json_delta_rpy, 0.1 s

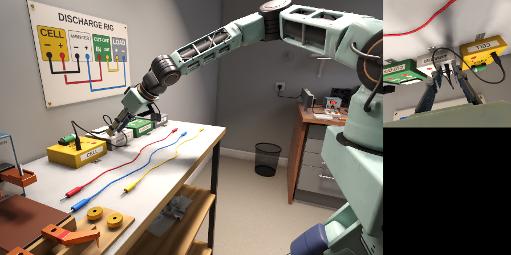R 715 -126 73, 70 -4 -71, 5 100 -1, 30. Base. Camera 251 452 298, 30 -91 -30, -95 -32 2

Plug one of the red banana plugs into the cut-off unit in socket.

{"arm": {"position": {"x": -2.9, "y": 0.0, "z": 2.7}, "rotation": {"roll": 0.0, "pitch": -0.3, "yaw": 0.0}}}
